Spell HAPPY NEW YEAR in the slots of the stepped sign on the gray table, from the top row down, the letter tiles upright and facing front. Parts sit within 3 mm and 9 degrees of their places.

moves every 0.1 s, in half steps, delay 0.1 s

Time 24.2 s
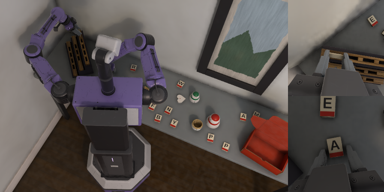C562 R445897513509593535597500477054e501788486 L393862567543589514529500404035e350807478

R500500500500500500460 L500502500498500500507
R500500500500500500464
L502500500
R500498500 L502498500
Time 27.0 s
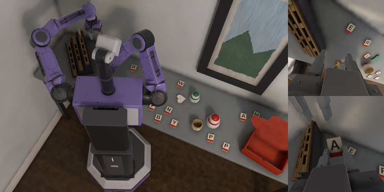C562 R440855519479548585597500524035e499759465 L429841535508599488599491492052e369776479

L546504455479458510500e541486506
L539510462481462510500e535492509
L526514473487472507500
L515516485492484505500
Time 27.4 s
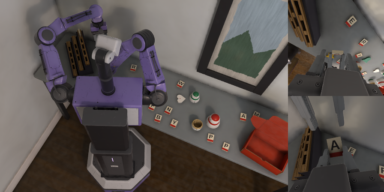C562 R440855519479548585597500524035e499759465 L436842528506597478599497517052e376773479

hold
L502506496498498500500
hold
hold
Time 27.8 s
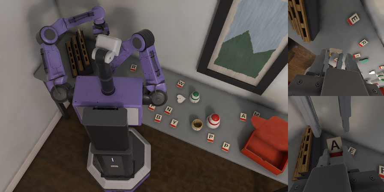C562 R440855519479548585597500524035e499759465 L438844526506597475597500524052e378772480

L500500500
hold
L500508498
L500520496
L501530492
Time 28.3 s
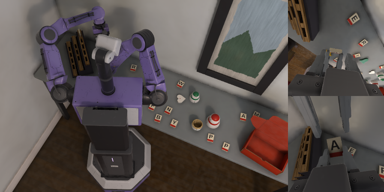C562 R440855519479548585597500524035e499759465 L438844525506597475597500524052e378773480

L501536492
L501532492498498500500
L501524494
L502514496
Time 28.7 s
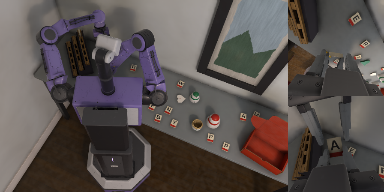C562 R440855519479548585597500524035e499759465 L439850524506596474597500524052e378774481

hold
L500502498
hold
L500500500500500500460
L500500500500500500460
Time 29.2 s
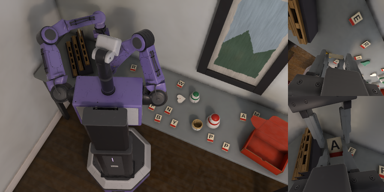C562 R440855519479548585597500524035e499759465 L439851524506596474597500525052e378774481

L500500500500500500460
L500500500500500500490
R500500500500500500515 L500500500500500500490
L500500500500500500490
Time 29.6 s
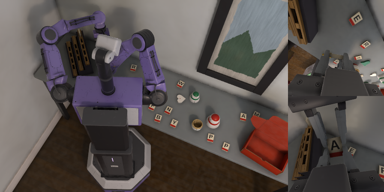C562 R440855519479548585597500524035e499759465 L439851524506596474597500525035e378774481

hold
hold
R502494496 L500496500
R503484488 L500492502
R509464487 L498484504502502500500
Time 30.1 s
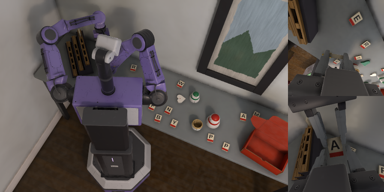C562 R440854519479548585597500524050e499759465 L439851524506596474597500525035e378774481

R516444498 L499474506504506500500e493496495
R517436514 L491468513510516495500
R516444525 L478468520515526493500
R512464523 L464476527521534488500
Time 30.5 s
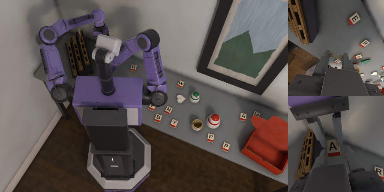C562 R442846519479548585597500524050e505755462 L438847525506597477598498520035e377774481

R505482516 L455486530523540488500
L451492533525542486500
L453496533525542486500
L453498531525542486500e436530484
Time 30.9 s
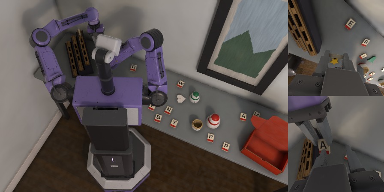C562 R443843521479548585597500524050e509753461 L431844530510599488599489496035e369775478

L453500531525540488500e436534482
L451502531525540488500
L451504533525540488500
L451506531525542486500
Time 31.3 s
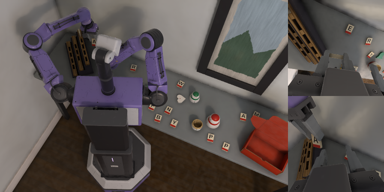C562 R443843521479548585597500524050e509753461 L423844535516599499594484471035e358780475

L453506531525542486500
L451506531525542486500
L453506531525542488500
L453508531525542488500
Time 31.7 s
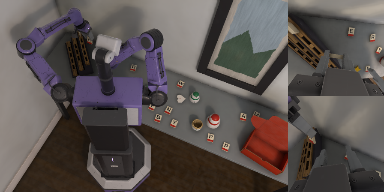C562 R443843521479548585597500524050e509753461 L414845541526596508583482447035e349786471

L453510531525542486500
L453512531525542486500
L453512531525542486500e468548481
L453514531525540486500
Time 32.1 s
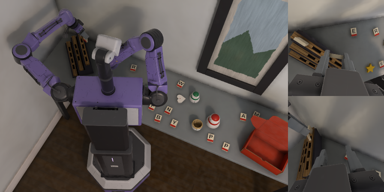C562 R443843521479548585597500524050e509753461 L406847546536592514566486426035e342793468

R500498500 L455516530525540486500
L457520530525540486500
L459524530525542488500
L468530527523538488500
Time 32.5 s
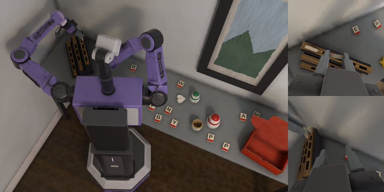C562 R443842521479548585597500524050e509753460 L399850551547586517545492411035e339800465

L484536520517528490500
L499534512512518495500
L507528505
L506516501504504500500
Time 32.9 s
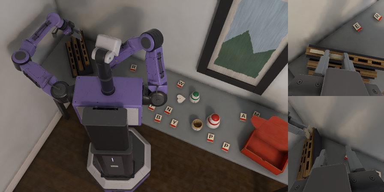C562 R443842521479548585597500524050e509753460 L396856554554582517530499405035e338805466

hold
hold
hold
L500500500
hold
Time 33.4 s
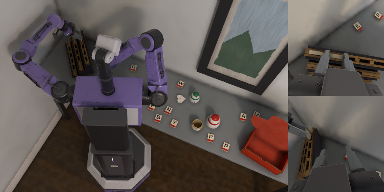C562 R443842521479548585597500524050e509753460 L396857554555582517529500404035e338806466

hold
L502502500498500502500
L502506502
L502512502496500502500
L502516502498500502500
L502520500
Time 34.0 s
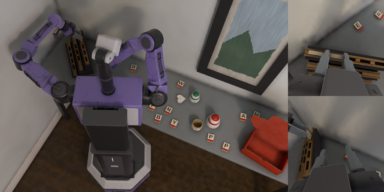C562 R443842521479548585597500524050e509753460 L397858555554583516529499404035e339806467

L500520500
L500520498
L500522500
hold
